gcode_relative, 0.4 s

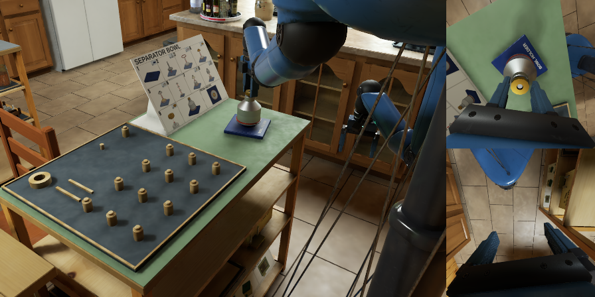R 360 -302 879, -2 1 -100, 75 66 -1, 94. L 662 -34 1036, 0 0 -100, -100 5 1, 44. Base. Camera -429 647 1579, 75 -40 -53, -45 -89 2

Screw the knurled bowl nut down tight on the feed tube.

T2 G91 G1 X0.7 Y0.1 Z0.2 A0.0 B0.1 C33.9 S43.7
